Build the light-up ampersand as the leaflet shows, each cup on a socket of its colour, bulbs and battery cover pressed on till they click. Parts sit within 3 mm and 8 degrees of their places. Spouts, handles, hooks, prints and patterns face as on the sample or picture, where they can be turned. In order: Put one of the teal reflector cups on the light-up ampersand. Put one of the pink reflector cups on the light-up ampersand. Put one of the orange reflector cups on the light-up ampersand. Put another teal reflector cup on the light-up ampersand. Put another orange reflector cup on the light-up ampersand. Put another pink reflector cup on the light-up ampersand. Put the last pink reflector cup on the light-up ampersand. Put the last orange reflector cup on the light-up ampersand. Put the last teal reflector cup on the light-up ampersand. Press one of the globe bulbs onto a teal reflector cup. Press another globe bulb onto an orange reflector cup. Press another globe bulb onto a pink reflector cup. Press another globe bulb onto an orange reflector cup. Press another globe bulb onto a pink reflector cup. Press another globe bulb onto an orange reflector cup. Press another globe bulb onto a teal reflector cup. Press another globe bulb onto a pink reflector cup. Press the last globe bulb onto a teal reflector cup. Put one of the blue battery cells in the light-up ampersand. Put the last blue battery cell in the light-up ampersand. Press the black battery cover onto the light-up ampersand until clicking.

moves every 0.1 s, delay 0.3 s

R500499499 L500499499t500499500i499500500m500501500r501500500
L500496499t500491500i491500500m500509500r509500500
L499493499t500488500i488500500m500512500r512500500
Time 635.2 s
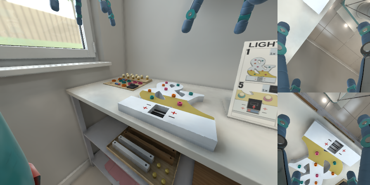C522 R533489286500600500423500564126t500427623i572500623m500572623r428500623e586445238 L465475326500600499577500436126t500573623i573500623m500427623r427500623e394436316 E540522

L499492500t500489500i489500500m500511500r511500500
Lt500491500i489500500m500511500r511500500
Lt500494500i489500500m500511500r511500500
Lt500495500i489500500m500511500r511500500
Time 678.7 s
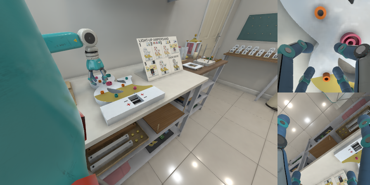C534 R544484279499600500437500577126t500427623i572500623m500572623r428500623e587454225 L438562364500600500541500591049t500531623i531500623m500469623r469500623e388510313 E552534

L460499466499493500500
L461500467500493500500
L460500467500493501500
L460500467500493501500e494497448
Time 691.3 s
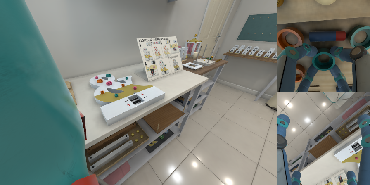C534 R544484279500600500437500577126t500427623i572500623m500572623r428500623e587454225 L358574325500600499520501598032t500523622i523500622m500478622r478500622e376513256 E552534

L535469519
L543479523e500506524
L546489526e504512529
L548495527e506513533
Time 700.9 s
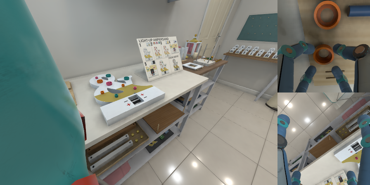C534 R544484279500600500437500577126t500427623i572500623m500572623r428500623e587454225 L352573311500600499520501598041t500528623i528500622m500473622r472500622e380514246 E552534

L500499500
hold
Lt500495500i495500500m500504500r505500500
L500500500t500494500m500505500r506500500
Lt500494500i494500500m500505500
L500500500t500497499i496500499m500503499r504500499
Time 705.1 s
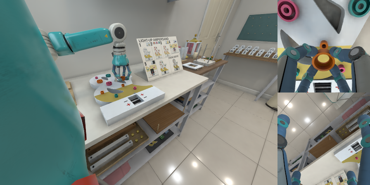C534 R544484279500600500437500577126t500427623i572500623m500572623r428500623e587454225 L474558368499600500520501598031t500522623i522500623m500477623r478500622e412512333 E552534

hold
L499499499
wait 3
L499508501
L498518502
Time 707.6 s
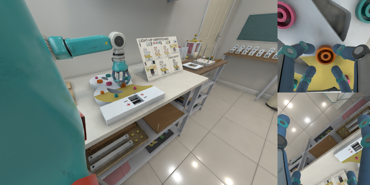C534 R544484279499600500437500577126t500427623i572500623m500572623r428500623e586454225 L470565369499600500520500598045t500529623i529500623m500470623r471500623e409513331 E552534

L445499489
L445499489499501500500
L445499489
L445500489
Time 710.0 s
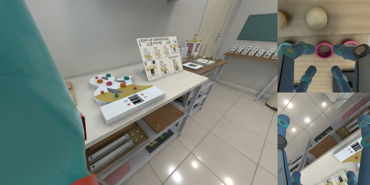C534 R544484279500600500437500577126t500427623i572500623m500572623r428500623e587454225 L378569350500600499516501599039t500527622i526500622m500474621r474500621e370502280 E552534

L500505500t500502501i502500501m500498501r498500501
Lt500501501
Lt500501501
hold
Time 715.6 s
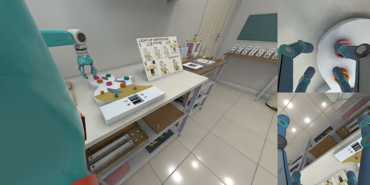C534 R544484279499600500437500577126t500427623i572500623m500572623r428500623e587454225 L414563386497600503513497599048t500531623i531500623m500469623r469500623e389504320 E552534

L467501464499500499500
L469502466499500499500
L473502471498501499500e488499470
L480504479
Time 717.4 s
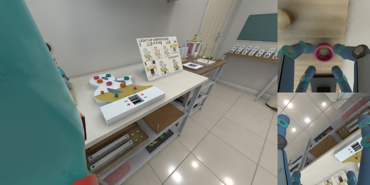C534 R544484279500600500437500577126t500427623i572500623m500572623r428500623e587454225 L388572358499600500513500599043t500528623i529500623m500472623r472500623e372503290 E552534

hold
hold
L499500500t500495500i496500500m500504500r504500500
Li495500500m500505500r505500500
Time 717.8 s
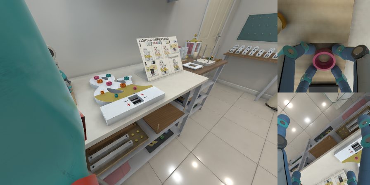C534 R544484279500600500437500577126t500427623i572500623m500572623r428500623e587454225 L388576358499600500513500599041t500527623i527500623m500473623r473500623e373505290 E552534

Lt500495500
Lt500497499i496500499m500504499r505500499
Lt500494497i491500496m500509496r509500496
L500498500t500490495i486500494m500515494r514500494
L500491499
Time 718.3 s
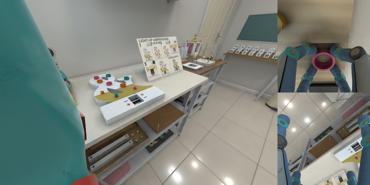C534 R544484279499600500437500577126t500427623i572500623m500572623r428500623e587454225 L388576358499600500513500599034t500523624i524500623m500476623r476500623e373505290 E552534

L501482499i488500495
L504473499t500492497
L510466499
L522464500
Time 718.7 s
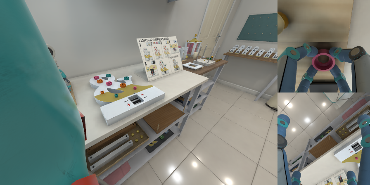C534 R544484279500600500437500577126t500427623i572500623m500572623r428500623e587454225 L388574358499600500513500599031t500521622i522500622m500477623r477500623e373504290 E552534

L534467500e501495510
L543477500
L549487500
L552494500
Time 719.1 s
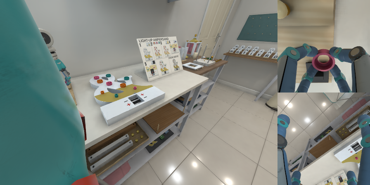C534 R544484279500600500437500577126t500427623i572500623m500572623r428500623e587454225 L395560358499600500513500599031t500522623i522500622m500477623r477500623e371499291 E552534

L552497500
L551499500
L551499501
L552499501e525513530
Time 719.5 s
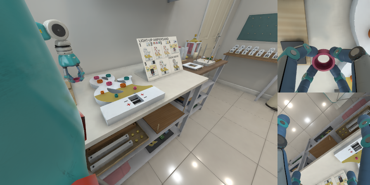C534 R544484279500600500437500577126t500427623i572500623m500572623r428500623e587454225 L416555359499600500513500599031t500522623i522500622m500477623r477500623e374500299 E552534

L552499501500499499500
L551499501
L551498500
L552498500e534502531
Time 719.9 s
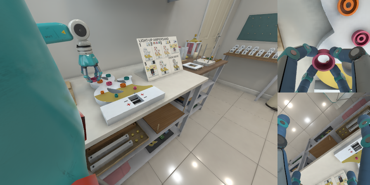C534 R544484279500600500437500577126t500427623i572500623m500572623r428500623e587454225 L439556360499600499513501599031t500522623i522500622m500477623r477500623e383504312 E552534

L552499501e537501530
L551499501e540506526
L551499501e540504524
L548500501e540503521
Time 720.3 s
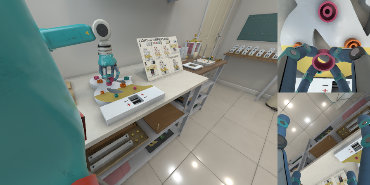C534 R544484279500600500437500577126t500427623i572500623m500572623r428500623e587454225 L462556360499600499513501599031t500522623i522500622m500477623r477500622e397508325 E552534

L542501501
L531504500
L521505500
L510503499
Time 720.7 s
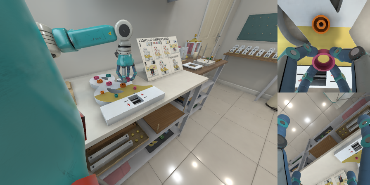C534 R544484279500600500437500577126t500427623i572500623m500572623r428500623e587454225 L484556361499600499513501599031t500522623i522500622m500477623r477500622e414509336 E552534

L503500499
hold
hold
L499508501
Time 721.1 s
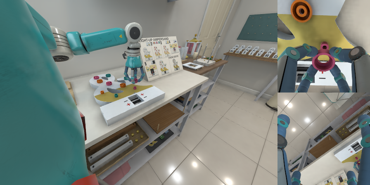C534 R544484279499600500437500577126t500427623i572500623m500572623r428500623e587454225 L491558361499600499513501599031t500522623i522500622m500477623r477500622e424512338 E552534

L499518502
L499522501500499500500
L499520501
L499515500
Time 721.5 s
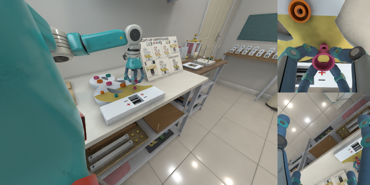C534 R544484279499600500437500577126t500427623i572500623m500572623r428500623e587454225 L492561361500600499513501599031t500522623i522500622m500477623r477500623e424512338 E552534

L500511499
hold
L499501500
hold
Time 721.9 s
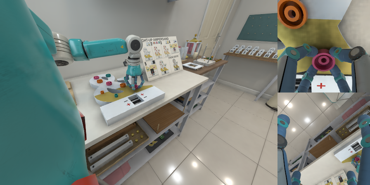C534 R544484279499600500437500577126t500427623i572500623m500572623r428500623e587454225 L491569362499600499512501599031t500522623i522500622m500477623r477500622e424515336 E552534

hold
L499499500t500496498i494500498m500507497r507500497
L499498500t500501500i499500500m500501500r501500500
Lt500502500i501500500m500499500r499500500
L500497500t500503500i503500500m500497500r497500500
L500491499t500503500i504500500m500496500r496500500
L497484499t500507500i507500500m500493500r493500500
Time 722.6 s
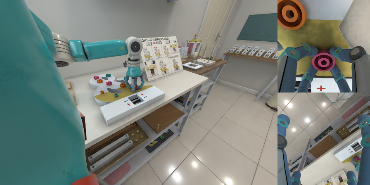C534 R544484279499600500437500577126t500427623i572500623m500572623r428500623e587454225 L491570362499600499512501599032t500522623i522500623m500477623r477500623e424516336 E552534

L483482499
L468485499i505500500
L455490498t500502500e460486490
L448494497500501500500e454483485
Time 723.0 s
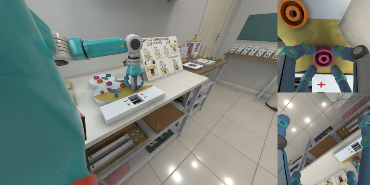C534 R544484279499600500437500577126t500427623i572500623m500572623r428500623e587454225 L491567362500600500512500599040t500527623i526500623m500473623r473500623e423514337 E552534

L445497496e453481481
L445498496
L445499494
L446499493
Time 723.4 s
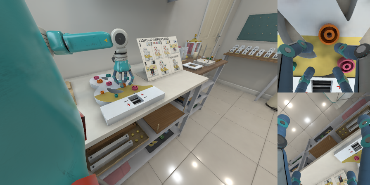C534 R544484279499600500437500577126t500427623i572500623m500572623r428500623e587454225 L473563361500600500512500599049t500531623i531500623m500469623r469500623e407508333 E552534

L447500492
L446500491
L445500490
L446499489499501501500
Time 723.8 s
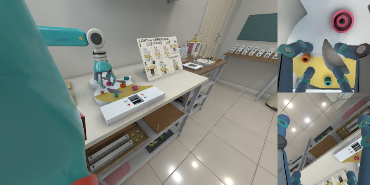C534 R544484279499600500437500577126t500427623i572500623m500572623r428500623e587454225 L450562359500600500512500599049t500531623i531500623m500468623r469500623e388499322 E552534

L446500488
L447500488
L447499487e483501457
L447499486e488515452
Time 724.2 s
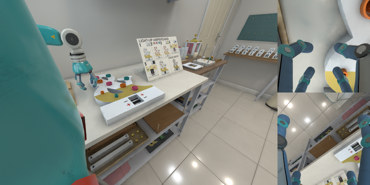C534 R544484279499600500437500577126t500427623i572500623m500572623r428500623e587454225 L426562355500600500513500599049t500531623i531500623m500468623r469500623e375491307 E552534

L446499484e494523451
L446499483e499525453
L448499483e504525458
L448499482e507524463
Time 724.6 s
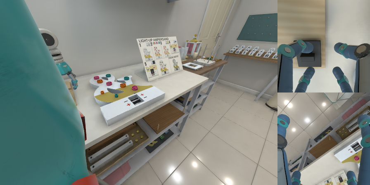C534 R544484279499600500437500577126t500427623i572500623m500572623r428500623e587454225 L403562349500600500513500599049t500531623i531500623m500468623r469500623e368491289 E552534

L449499481e510524468
L449499479e508515473
L449499478e505507478
L449500478e504504482
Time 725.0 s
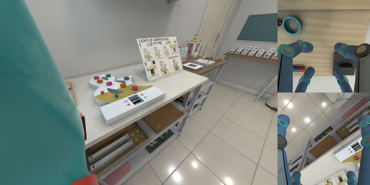C534 R544484279499600500437500577126t500427623i572500623m500572623r428500623e587454225 L381562341500600499513501599049t500531623i531500623m500468623r469500623e369502270 E552534

L454501479e502501486
L459502481e504505490
L469504485e504506494
L479506489e502502496
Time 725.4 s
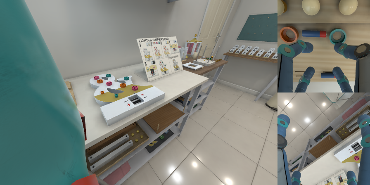C534 R544484279500600500437500577126t500427623i572500623m500572623r428500623e587454225 L359562331500600499513501599049t500531623i531500623m500468623r469500623e372507261 E552534

L489503495e501500498
hold
L500499500
hold
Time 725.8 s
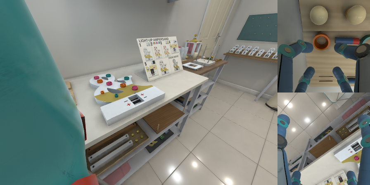C534 R544484279500600500437500577126t500427623i572500623m500572623r428500623e587454225 L345564323500600499513501599049t500531623i531500623m500468623r469500623e373508258 E552534

hold
hold
hold
L501499501
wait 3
L500508500t500498500i497500500m500503500r503500500
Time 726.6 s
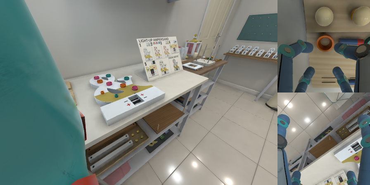C534 R544484279500600500437500577126t500427623i572500623m500572623r428500623e587454225 L344564323500600499513501599049t500531623i531500623m500468623r469500623e373508258 E552534

L499517501t500494499i492500498m500508498r509500498
L499521501t500498500i498500500m500503500r503500500
L500519501t500501501i502500501m500499501r498500501
L500515500t500503501i504500501m500496501r496500501
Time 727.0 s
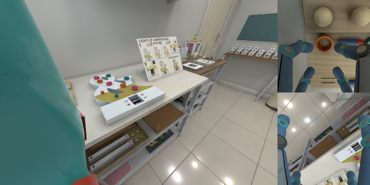C534 R544484279500600500437500577126t500427623i572500623m500572623r428500623e587454225 L345566323500600499513501599049t500531623i531500623m500469623r469500623e373509258 E552534

L500511500
hold
Lr499500500
hold
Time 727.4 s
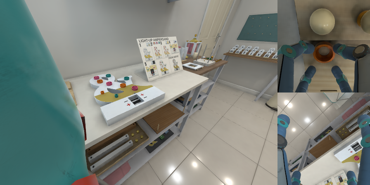C534 R544484279500600500437500577126t500427623i572500623m500572623r428500623e587454225 L344574323500600499513501599045t500530623i530500623m500471623r471500623e375512260 E552534

hold
L499500500t500494500i495500500m500505500r505500500
L499501501
Lr505500500
L499500501t500495500i495500500m500505500r505500500
